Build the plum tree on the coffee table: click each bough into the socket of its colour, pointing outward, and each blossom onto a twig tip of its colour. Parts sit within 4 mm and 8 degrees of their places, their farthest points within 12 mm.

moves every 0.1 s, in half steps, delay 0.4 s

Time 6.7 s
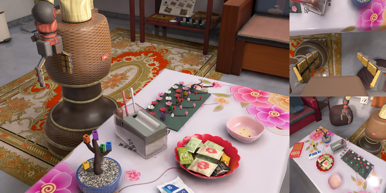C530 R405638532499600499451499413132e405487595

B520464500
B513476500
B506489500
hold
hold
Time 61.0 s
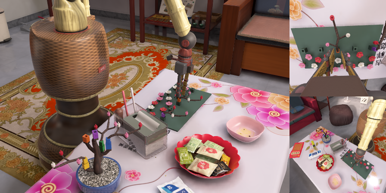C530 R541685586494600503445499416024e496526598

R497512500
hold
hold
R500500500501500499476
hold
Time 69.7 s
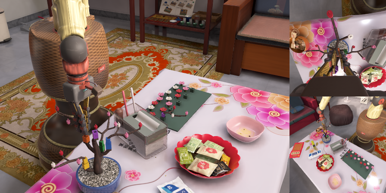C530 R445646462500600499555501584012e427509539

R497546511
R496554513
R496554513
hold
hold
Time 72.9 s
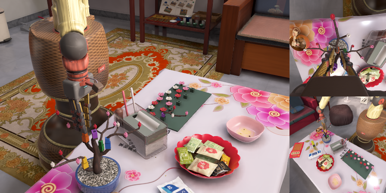C530 R446642463500600498550502587024e426507540

R535498545501462501500
R535502545503462500500
R532504545503464500500
R533508546503464500500
R535508545500462500500
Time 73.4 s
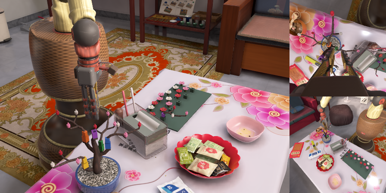C530 R454636473498600499517501599024e430500548

R535510545500462500500
R533510543501462499500
R532512545503462500500
R535514545503464500500
R535514545503464500500
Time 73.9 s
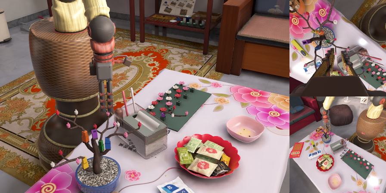C530 R463638485498600499481500598024e435497553

R533514543501462499500
R533516543500462500500
R533516543501462501500
R533518543503462500500
R532518542501464499500
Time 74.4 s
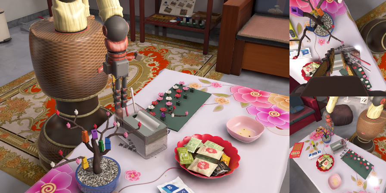C530 R473641496497600500448498585024e441496557

R532518545501464499500
R533516543503462500500
R532518542503462500500
R532520542503462500500
R530520543501464499500
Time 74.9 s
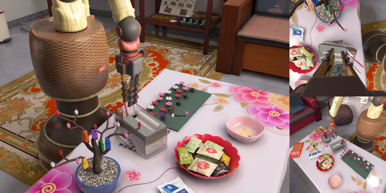C530 R482646507497600500421497562024e447497561

R532520542501464499500
R532520542504462499500
R533522541504462499500
R533524541501462499500
R532524542501462499500
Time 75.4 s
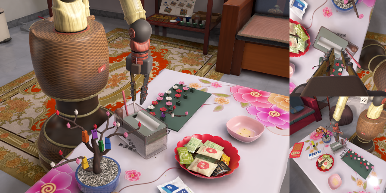C530 R491651519496600501405496530024e454499565

R529524542501464499500
R530524541503464500500
R530526541504462499500
R529528539503462497500
R527528538501462499500
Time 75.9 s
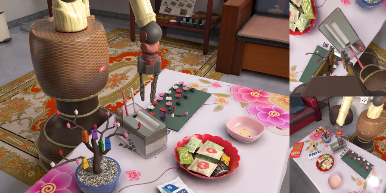C530 R501657530496600502400496494024e462502569

R529528536501462499500
R529532536504464499500
R529534536504464499500
R526534534503462497500
R523538534503462497500
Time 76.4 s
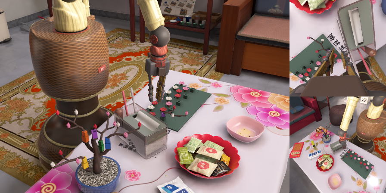C530 R509664540495600502409496459024e469507573

R520542528503464497500
R514546522503466500500
R510544515501468499500
R506536508501478499500
R500528503501490499500
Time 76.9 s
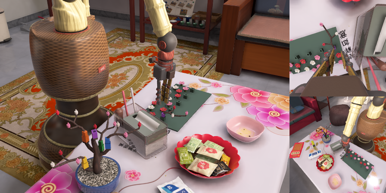C530 R517674550495600503429498430024e477514576

R500516500501496499500
hold
hold
hold
R497502500
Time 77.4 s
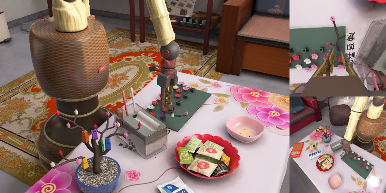C530 R519683552494600503445500417024e483522576

hold
hold
hold
R499500499
hold
R499502499
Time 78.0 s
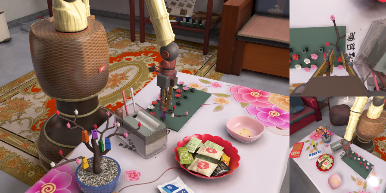C530 R519684552494600504445500416024e483523576

R499502499
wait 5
R499510501
R500520500
R499530499
R499536499
R497532500
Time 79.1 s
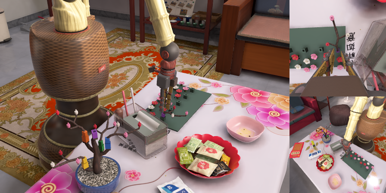C530 R519684552494600504445500416024e483523575

R499524501
R500512500
hold
hold
R497500500499500499476
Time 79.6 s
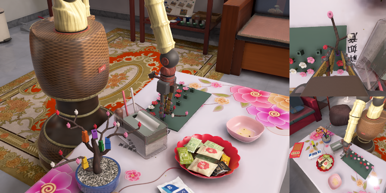C530 R519692552494600504445500416024e485529574

hold
R500500500500500500500
hold
hold
R497502500
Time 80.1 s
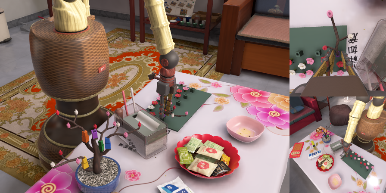C530 R519693552495600503445500416024e485530574

hold
hold
hold
hold
R497490500
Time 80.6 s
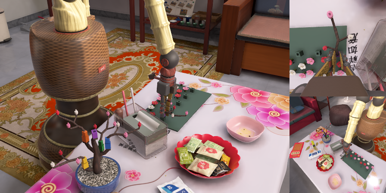C530 R519693552494600503445500416012e485530574

R500474500
R501460499
R499450496500504500500
R491432483500508500500
R484416471500512500500
R473412457500514500500
R462418444500514500500
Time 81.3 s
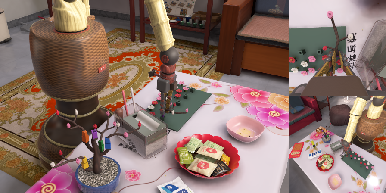C530 R519687552494600503445500416012e484526575

R457426433500514500500
R454434424497514500500
R451442421497514500500
R448446422499514501500
R448450419499514501500
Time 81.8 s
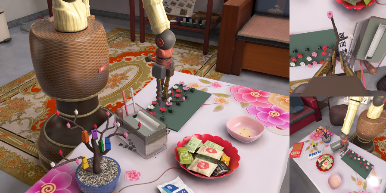C530 R513666543496600503436500423012e473509574

R448452416497514500500
R446456414497514500500
R446458414497514500500
R446460414497514500500
R445462416497514500500
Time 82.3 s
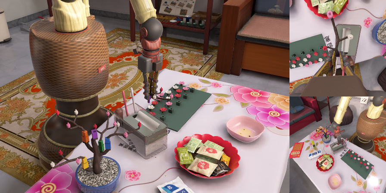C530 R500649521497600503427500432012e458500567

R445464413497514500500
R445466413497514500500
R445466413499514499500
R444468415499514499500
R442470413497514500500
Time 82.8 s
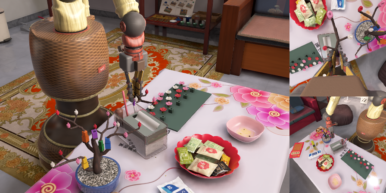C530 R485638498498600502418499443012e447496560

R442470413499514501500
R445472413497514500500
R446478417497512500500
R455486431497510500500
R467496448497508500500
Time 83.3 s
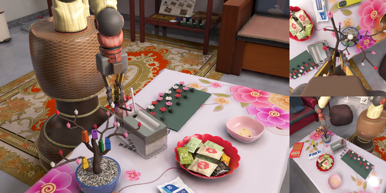C530 R469629474500600501411500454012e437498550

R481512473
R491520492
R497518500
R499508501499502499500
R500502503
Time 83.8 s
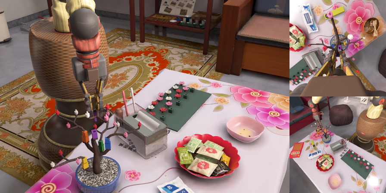C530 R456624453500600501407500464012e430505540

R500500503500500500500
hold
hold
hold
hold
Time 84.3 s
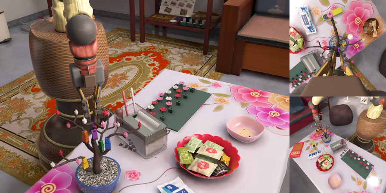C530 R455627451500600500406500465012e430507539

R499498504
hold
R500500503
hold
R500500503
hold
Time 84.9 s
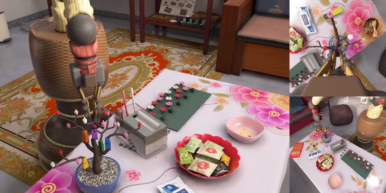C530 R455627452500600500406500465012e430507539

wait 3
R499512504
R497526506
R497532506
R499528504
R499524504
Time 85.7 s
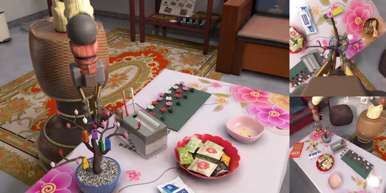C530 R455627452500600500406500465012e430507539

R499522504
R499522504
R499524504
R497528506
R497538509
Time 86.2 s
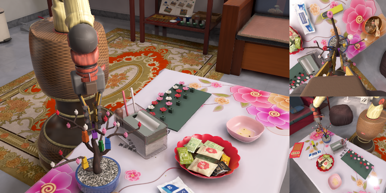C530 R455634452500600500406500465012e431510537

R497550511
R496558513501500501500
hold
R495560514
hold
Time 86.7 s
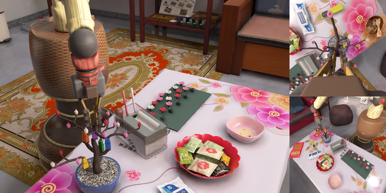C530 R455637452500600499406500465012e431512536

hold
R496552513
R497544511
R497528509
R499512504
R499502504
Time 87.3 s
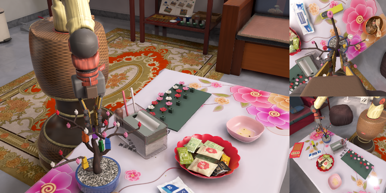C530 R455637452500600499406499465012e431513536

R499496504
R499494504
hold
hold
R500494503501500501512
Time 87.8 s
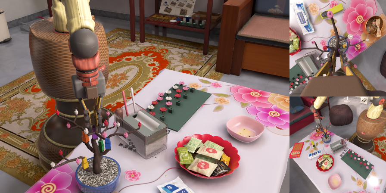C530 R455637452500600499406499465012e431512536

hold
hold
hold
hold
hold
hold
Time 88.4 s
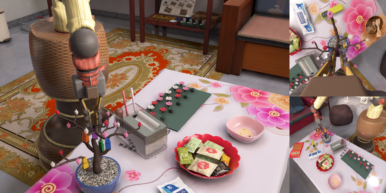C530 R455637452499600499406499465013e431511537

hold
R499488501
R501472504500498500500
R513458513500492500500
R527454526500484500515
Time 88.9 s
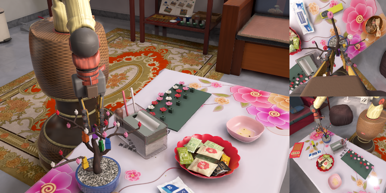C530 R455636452499600500406499465024e431511537

R547458549500478500500
R563464567500474500500
R568476577501472499500
R565486583501472499500
R561498590501472499500
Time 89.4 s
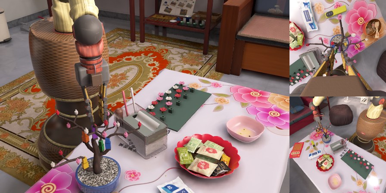C530 R459627456499600500410499457024e432506541

R558502593500472500500
R554508594500472500500
R549512595501472499500
R542518597503472500500
R538522598503472500500
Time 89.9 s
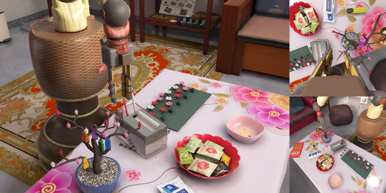C530 R477623478499600499424499435039e439495554

R534528600501472499500
R530532599501472499500
R524538599501472499500
R520542597501472499500
R514546597501472499500
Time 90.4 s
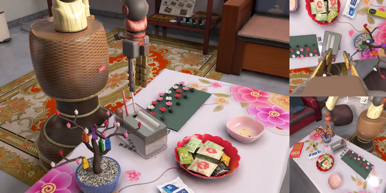C530 R490627504499600499444499417039e445490566

R511550595501472499500
R506556592501472499500
R503562589501472499500
R498566585500472500500
R494572581500472500500
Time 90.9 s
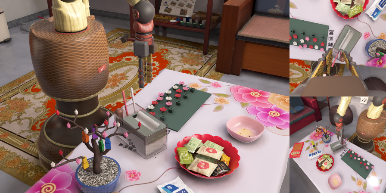C530 R496638530500600499468499405039e451488576

R494578572501472499500
R490586565501472499500
R489592554501472499500
R491596544501472499500
R492596528501474499500e552570481
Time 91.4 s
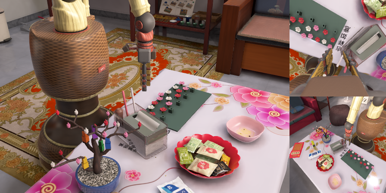C530 R497656553499600499495499400039e459494582

R493588516501478499500e545568477
R496566504
R496542501499496499500
R499518499
R500508500
